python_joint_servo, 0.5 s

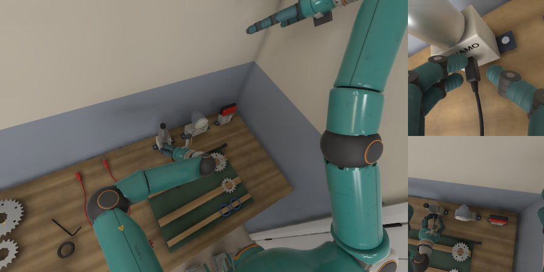R joints 162 13 93 41 -73 -103 59, 647 -156 528, 60 29 -75, 36 -93 -8, 126, tips 0 -75 146, 12 74 147, -12 74 147. L joints 110 45 -87 106 -141 96 -19, 617 112 39, 71 32 -63, -8 -85 -52, 21, tips 0 20 145, 12 -16 145, -12 -21 147. Torso joints 379. Camera 258 215 771, 43 -31 -85, -35 -92 16
right.servo_j([2.830, 0.233, 1.617, 0.711, -1.282, -1.790, 1.026])
right.gripper.move(0.126)
right.move_thumb(0.000, -0.075, 0.146)
right.move_index(0.012, 0.074, 0.147)
right.move_middle(-0.012, 0.074, 0.147)
left.servo_j([1.925, 0.791, -1.515, 1.856, -2.457, 1.680, -0.328])
left.gripper.move(0.021)
left.move_thumb(0.000, 0.020, 0.145)
left.move_index(0.012, -0.016, 0.145)
left.move_middle(-0.012, -0.021, 0.147)
torso.move(0.379)

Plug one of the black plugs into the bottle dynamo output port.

right.servo_j([2.830, 0.233, 1.617, 0.712, -1.282, -1.790, 1.025])
left.servo_j([1.954, 0.794, -1.492, 1.900, -2.422, 1.730, -0.321])
left.gripper.move(0.025)
left.move_thumb(0.000, 0.021, 0.145)
left.move_index(0.012, -0.022, 0.148)
